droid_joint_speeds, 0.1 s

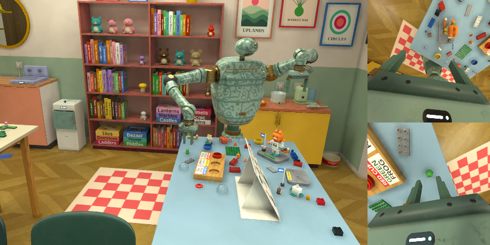R joints 84 80 -106 100 102 -74 77, 383 -476 863, 0 0 -100, -56 -83 0, 37. L joints 132 35 -109 92 156 -113 90, 482 184 1202, 0 0 -100, 0 -100 0, 110. Torso joints 350. Base. Camera 2045 -924 1590, -92 23 -33, 24 97 2

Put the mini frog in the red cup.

[-0.03, 0.04, -0.01, 0.01, -0.03, 0.07, -0.02, 0.67, 0.01, 0.00, 0.00, 0.01, 0.00, 0.00, 0.01, 0.00, 0.000, 0.000, 0.000, 0.00]
